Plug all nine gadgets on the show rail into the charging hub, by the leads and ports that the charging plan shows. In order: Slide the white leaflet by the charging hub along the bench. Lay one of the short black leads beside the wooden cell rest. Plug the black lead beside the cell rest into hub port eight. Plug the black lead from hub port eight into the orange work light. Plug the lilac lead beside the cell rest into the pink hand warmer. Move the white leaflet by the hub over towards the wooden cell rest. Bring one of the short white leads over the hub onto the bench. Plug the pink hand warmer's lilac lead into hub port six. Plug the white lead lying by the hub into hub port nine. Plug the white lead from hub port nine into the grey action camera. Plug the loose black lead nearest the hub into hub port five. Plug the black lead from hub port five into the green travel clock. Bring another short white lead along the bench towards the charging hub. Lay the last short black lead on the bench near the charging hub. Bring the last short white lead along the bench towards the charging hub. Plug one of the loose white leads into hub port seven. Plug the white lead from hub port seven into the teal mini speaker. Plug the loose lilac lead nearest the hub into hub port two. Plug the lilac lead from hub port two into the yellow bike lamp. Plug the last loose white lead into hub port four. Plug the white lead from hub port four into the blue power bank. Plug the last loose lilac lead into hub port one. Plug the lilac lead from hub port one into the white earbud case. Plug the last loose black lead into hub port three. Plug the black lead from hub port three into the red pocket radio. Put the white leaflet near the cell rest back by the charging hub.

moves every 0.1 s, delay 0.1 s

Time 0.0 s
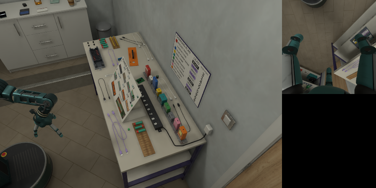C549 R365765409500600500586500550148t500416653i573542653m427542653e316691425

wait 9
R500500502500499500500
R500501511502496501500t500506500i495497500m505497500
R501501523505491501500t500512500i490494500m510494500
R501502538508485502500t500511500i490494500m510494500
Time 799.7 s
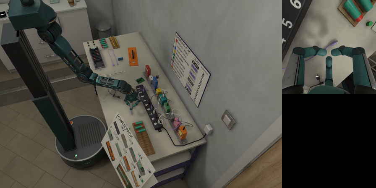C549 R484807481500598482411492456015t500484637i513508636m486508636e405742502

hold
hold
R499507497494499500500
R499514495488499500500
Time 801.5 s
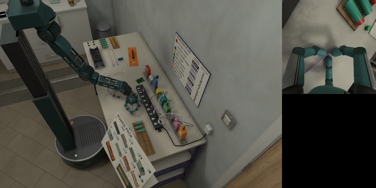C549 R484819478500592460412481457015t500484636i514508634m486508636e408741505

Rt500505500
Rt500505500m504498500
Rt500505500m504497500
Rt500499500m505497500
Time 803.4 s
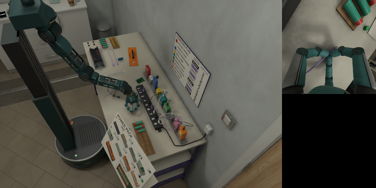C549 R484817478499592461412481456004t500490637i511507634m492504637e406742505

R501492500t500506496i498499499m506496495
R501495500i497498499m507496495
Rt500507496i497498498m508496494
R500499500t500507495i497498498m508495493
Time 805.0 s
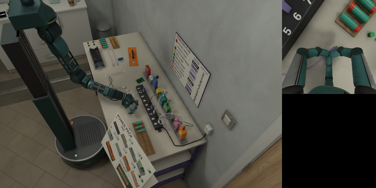C549 R486813475536591480416523451002t500491638i509505634m493504637e391747503

R496500502507503485500t500507495i498499499m508496494
R496499503508504486500t500508495
R496499503508505487500i497499498m509495492
R496500503507505489500t500509494m510494492
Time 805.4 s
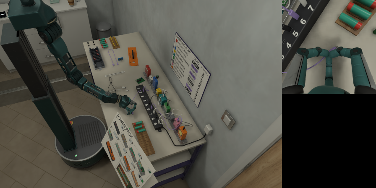C549 R485813476554583487421545458001t500491638i508505633m493504638e385749504

R496500503506505491500i497498498
R497499503505504493500t500510493i496498497m511494491
R498500502503503495500t500511493m512493490
R499503501502502497500
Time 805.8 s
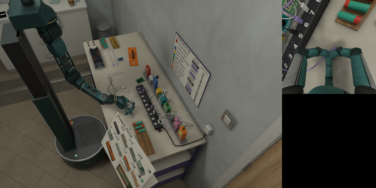C549 R484813477564576490425558468001t500491638i508504633m493504638e381750505

R500507500
R500507500
R501505500
R500503500
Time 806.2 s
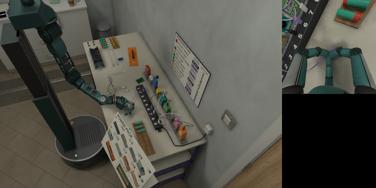C549 R483815478566575490426561471001t500491638i508504633m493504638e382750505

hold
Ri495497497
hold
hold
Rt500506494i499499498m507496492
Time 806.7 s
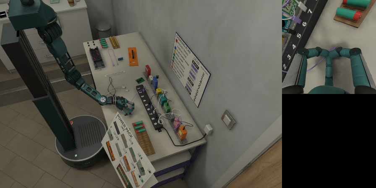C549 R483815478566575490426561471000t500491638i507504633m493504638e382749504

Rt500497497i504503501m498501496
Rt500491499i508505503m492505498
Rt500490500i508505504m491505500
hold
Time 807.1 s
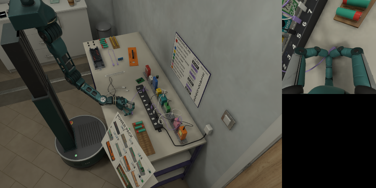C549 R484815478566575490426561471010t500486636i512507635m489506635e382749504

Rt500498500
hold
hold
Rm498501501
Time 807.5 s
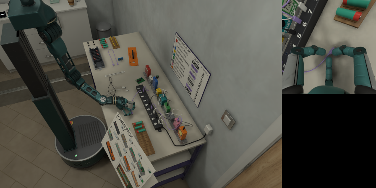C549 R484815477566575490426561471019t500481637i516509636m485508636e382749504

Rm497502501
R499499501
R498498501m497502502
R495495501
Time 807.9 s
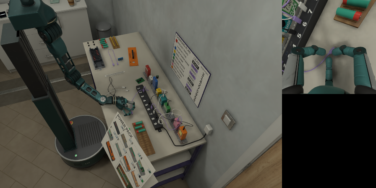C549 R483815478566575491426561471020t500482636i516509636m484509636e382749505

R492490501
R487484502m501500500
R484480502m501499499
R486484502
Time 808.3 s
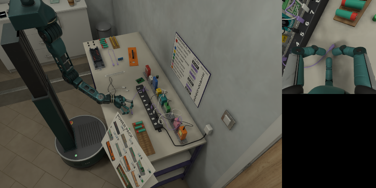C549 R479810478566575490426561471021t500482636i516509636m483510637e377750507

R492492501
R498497500
hold
R501500500
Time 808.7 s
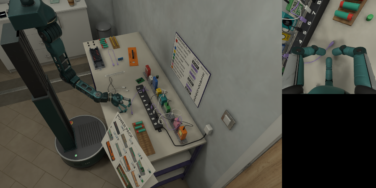C549 R476807479566575490426561471020t500482636i516509636m483510637e372751510

hold
Rt500502500i498499500m502499500
R503502500499498503500t500502499i497498498m503498498
R506505499498495507500t500502500i499499500m502499500
R510507499497492512500t500502499i497498498m503498498
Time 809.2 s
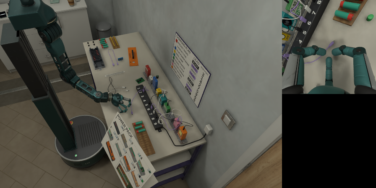C549 R476807479565576491426560470018t500483636i514508636m485509636e372751509

R512510499496490516500t500505497i494497496m506497496
R513509499496490519500t500500501i501500501m500500501
R512507499495490521500
R511503501494491523500t500497502
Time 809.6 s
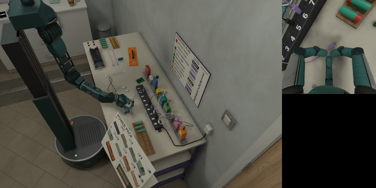C549 R481811479549587494420542457009t500486635i510506634m489506634e382749504

R510501502493492524500
R508498503493494523500
R505497503493496520500
R502496503494498515500
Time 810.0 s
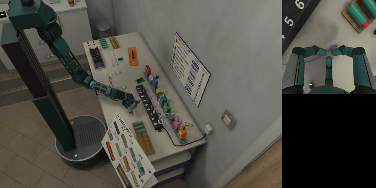C549 R484812479519598489417510445016t500484637i514508637m486508637e398744500

R501497503496499511500
R500498503498499506500
R500498501499499503500
hold
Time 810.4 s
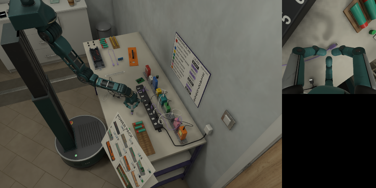C549 R484811480503599483418493443016t500484637i514508637m486508637e406741500

hold
hold
R500507498500498500500
R500513496500497500500
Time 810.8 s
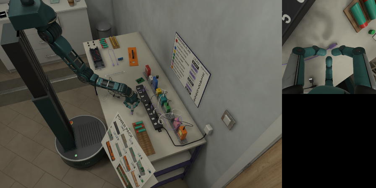C549 R484811480502599483418492443016t500484637i514508637m486508637e407741500

R500515496
R500512498
R500509500
R500507500
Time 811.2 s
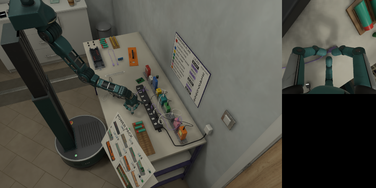C549 R484816479502599483420491441016t500484637i514508637m486508637e409739498

R500505500
R499505500
R498505501
R498503500
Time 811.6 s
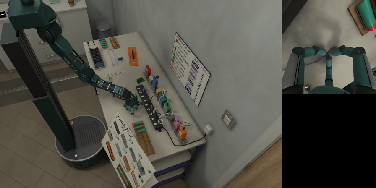C549 R484818479502599483420492441016t500484637i514508636m486508637e409739498

R497502500
R496502500
R496503500
R497504500
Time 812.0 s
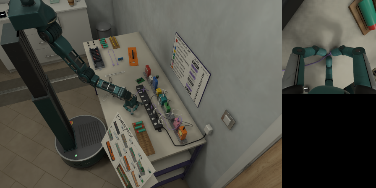C549 R483819479502599483420492441016t500484637i514508636m486508637e409739498

R497504500i501501502
R497504500
Ri502501503
hold
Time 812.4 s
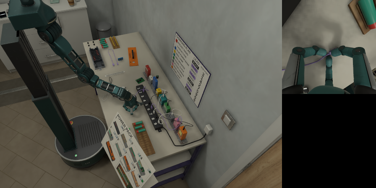C549 R483819478503598483420492441015t500483636i513507635m486508637e408740498

Ri503502504
hold
R498504500i503502505
hold
Ri504502505
R498505501
R498506500i505503506
R497508500
R497509500
R497510501i506503507
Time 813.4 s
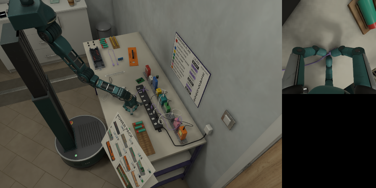C549 R483820478503598482420492441015t500483636i513507634m486508637e408740498

R497510501
Ri507504508
Ri507504509
Ri508505509
Rt500503500i503502506m502499500
R497510501t500505500i499499504m504498500
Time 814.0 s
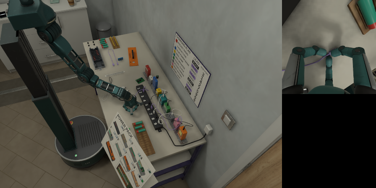C549 R483820478503598482420492441014t500484636i512507634m486508636e408739498

Rt500505500i498499503
Rt500505500m504498500
Rt500504500i499499503m500500501
Rt500499500
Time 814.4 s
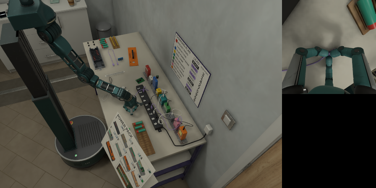C549 R483820478503598482420492441007t500489637i511506633m489506636e408739498

Rt500499500
Ri499499504
hold
Ri502501504
Rt500506496i497498499m507496495
Rt500512491i490494493m515491487
Rt500516487i484491487m520488481
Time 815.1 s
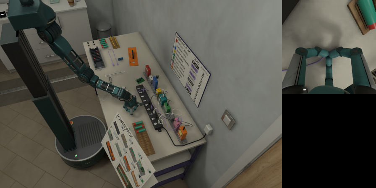C549 R483820478503598483420492441005t500489636i508505632m490506636e409739498

Rt500515488i486492489
Rm519489483
hold
Ri487492490
hold
R498505500
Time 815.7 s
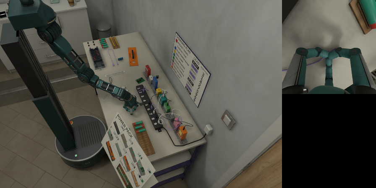C549 R482820478503598483420492441001t500491634i506503630m491505634e409739498

R498502500
R498499500t500515489m519489483
R498496500i486492489
R498493500m519489482
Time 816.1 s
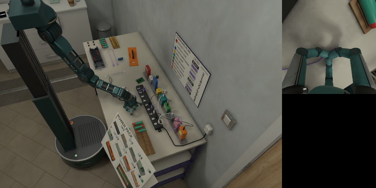C549 R482820478502599483420492441000t500491635i506503631m492505635e408740498

R499490500t500516488i485491487
R500486500m520489481
R501482500t500515489i486492489m518489483
R501481500t500512491i490494492m515491487
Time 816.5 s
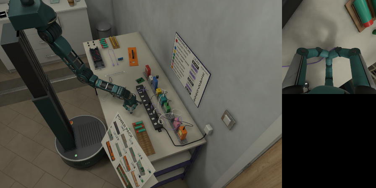C549 R482815478502599483420492441000t500492636i506503632m492505636e406741499

R500482500t500512491i489494492
R499486500
R500491500
R500495500
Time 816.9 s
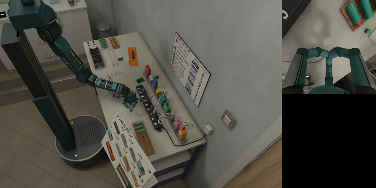C549 R482808478502599483420492441000t500491636i506503633m492505636e404742499

hold
hold
R501500500
hold
hold
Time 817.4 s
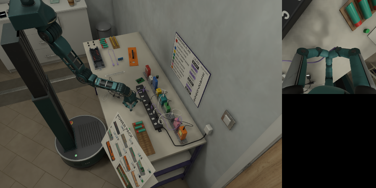C549 R482807478502599483420492441000t500491636i506503633m492505636e404742499

Ri492496500
Ri505503507
hold
Ri510506508
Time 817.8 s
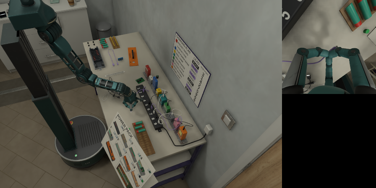C549 R482807478502599483420492441000t500492637i506503635m492505637e405742499

Ri512507508
Rt500512490i513508508
Ri511506506
hold
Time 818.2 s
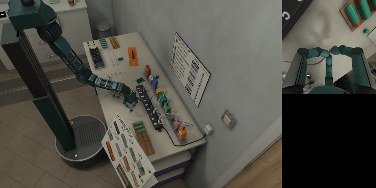C549 R482807478502599483420492441007t500492637i516509642m492505637e405742499

Ri496498503
Ri495497502
Ri495497502
Ri493496502
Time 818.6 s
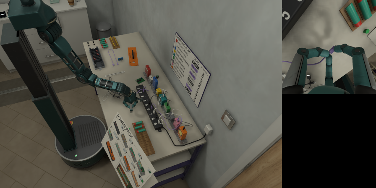C549 R482807478502599483420492441010t500492637i520511647m492505637e405742499

Ri493496501
Ri492496501
Ri492496501
Ri492496501
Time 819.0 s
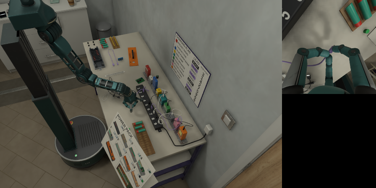C549 R482807478502599483420492441007t500492637i516509650m492505637e405742499

Ri492496500
Ri492496500
Ri492495499
hold
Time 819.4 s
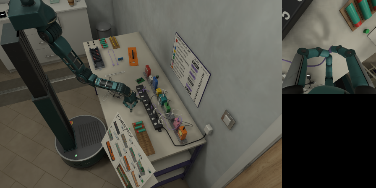C549 R482807478502599483420492441004t500492637i512507654m492504637e405742499

hold
hold
hold
hold
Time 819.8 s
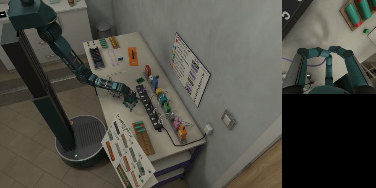C549 R482807478502599483420492441003t500492637i511506655m492504637e405742499

hold
hold
hold
hold
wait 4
